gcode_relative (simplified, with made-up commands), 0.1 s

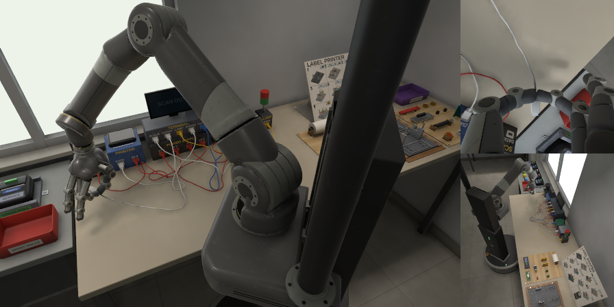R 636 -78 85, 2 10 -99, 24 97 10, 0, tips 0 -13 158, 30 96 176, 0 7 160, -30 95 176. Base. Camera -9 457 816, 24 -74 -63, -96 -29 -2

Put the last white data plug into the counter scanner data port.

G91 G1 X16.4 Y-16.0 Z3.4 A-0.3 B0.1 C-7.3 S0.0
